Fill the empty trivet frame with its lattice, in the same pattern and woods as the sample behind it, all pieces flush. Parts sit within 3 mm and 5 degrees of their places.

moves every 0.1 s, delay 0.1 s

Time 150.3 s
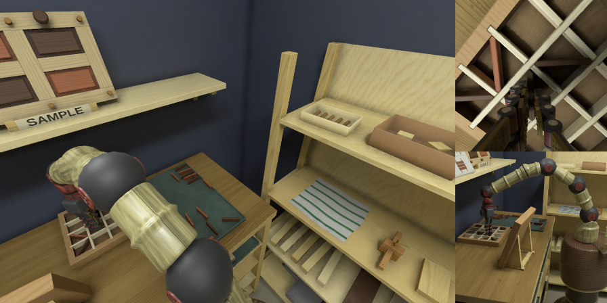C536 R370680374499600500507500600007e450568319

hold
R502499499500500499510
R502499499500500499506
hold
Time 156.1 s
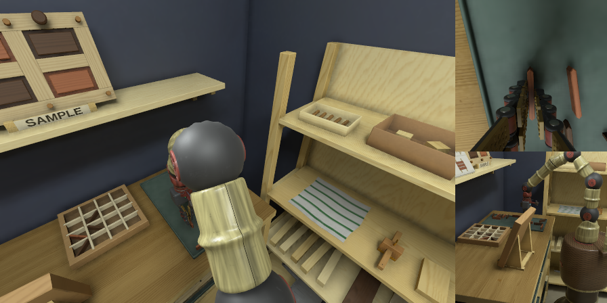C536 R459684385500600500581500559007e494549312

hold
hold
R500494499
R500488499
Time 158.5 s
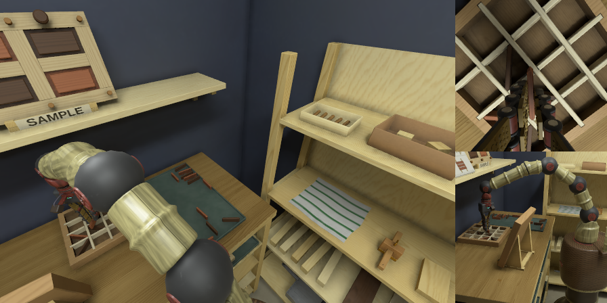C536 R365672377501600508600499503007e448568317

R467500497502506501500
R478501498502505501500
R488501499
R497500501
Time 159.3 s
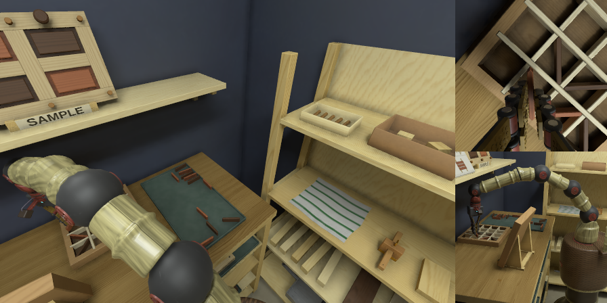C536 R348673375501599511600500493007e436578317

hold
R502499501
R503499501
hold
hold
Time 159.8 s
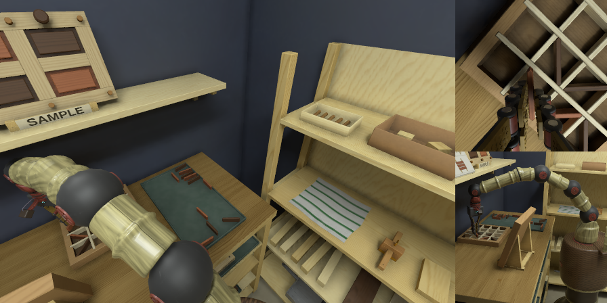C536 R348673375501599511600500493007e437578318

hold
R501499500
R501501500
R501503500
R501504499
R502503498
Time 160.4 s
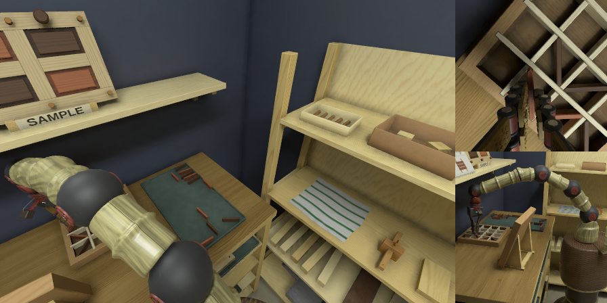C536 R348674375501599511600500493007e436578318

R502501497
R501500497498500500500
R501501499496500500500
R502502501494500501500
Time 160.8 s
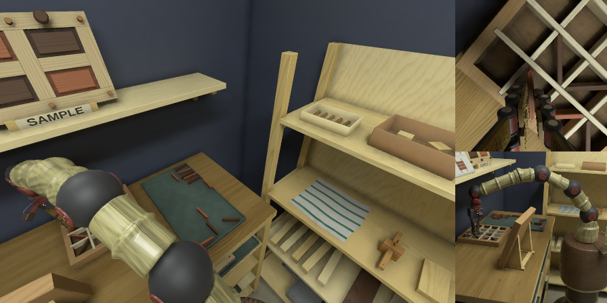C536 R348676375501600509600500493007e436579319

R502504502493500501500
R502503502494500500500
R501504501
R501503501499500501500
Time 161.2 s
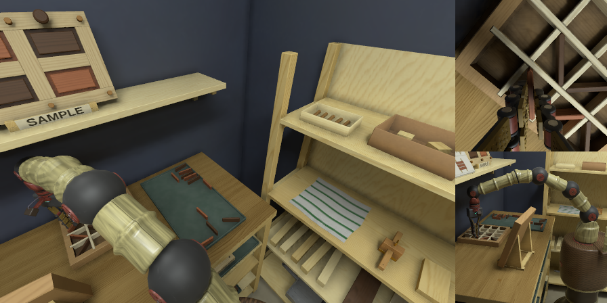C536 R348678375500600501600500493007e435582321

R502502500
R502502500
R501503500
R501503500
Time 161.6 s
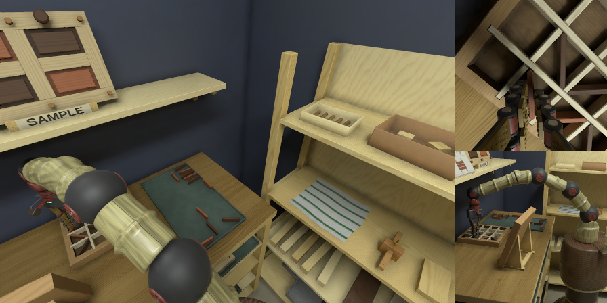C536 R348680375500600500600500493007e435583322

hold
hold
hold
hold
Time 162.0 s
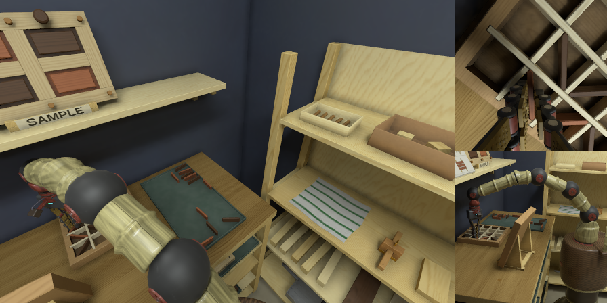C536 R348681376500600500600500493007e435583322

R501499500500500500510
R501499500500500500506
hold
hold
hold
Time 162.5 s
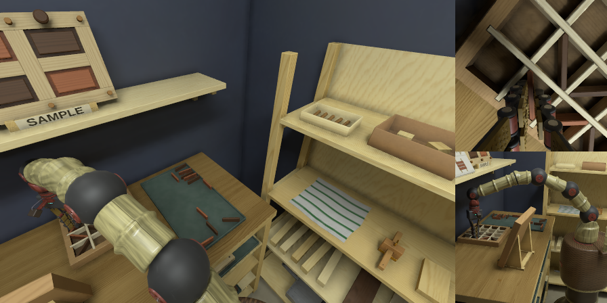C536 R348681376500600500600500493007e435584323

hold
R501496500
R501489500
R503483501
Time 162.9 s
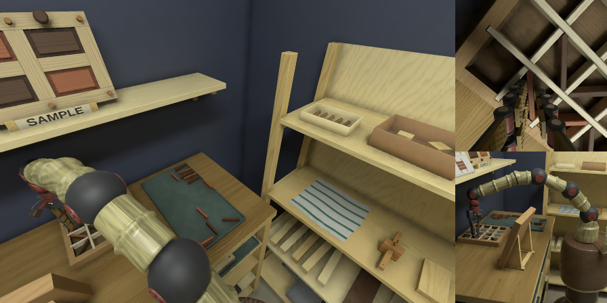C536 R348681376500600500600500493012e435583322

R508481503500499500500
R518485507500497500500
R531488516500493500500
R544491525500490500500
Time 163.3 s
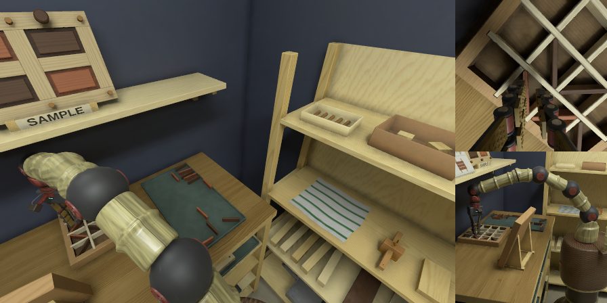C536 R353674378500600500600500496013e441577323

R555495532500488500500
R559498535500487500500
R560499537499486500500
R558498539500486499500
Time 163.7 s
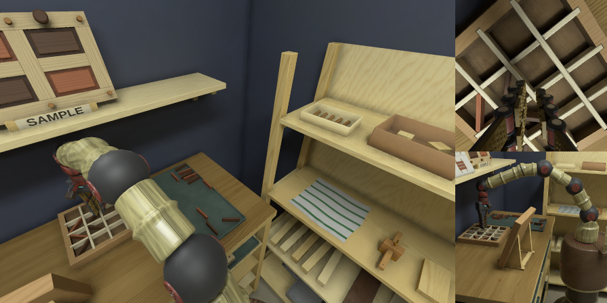C536 R372673390499600500599501512013e450571326

R556499541500486499500
R555499542500486499500
R553499545500486499500
R550497547501485500500
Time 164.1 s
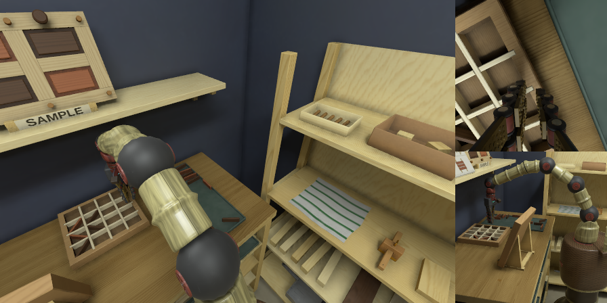C536 R397673407500600499594501533013e462568333

R548498550501486500500
R545499551501486499500
R540499552501487499500
R534499549501488500500
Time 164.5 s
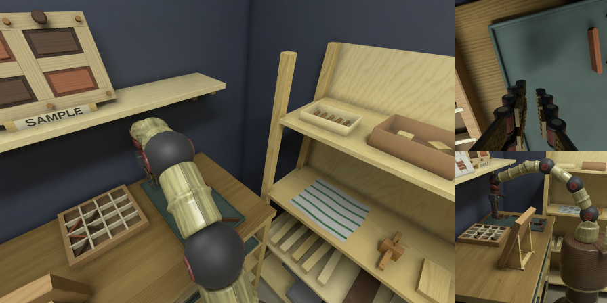C536 R419673432500600499584501554013e471574347

R527503542501490500500
R520507532501492500500
R512510520501495499500
R505508510
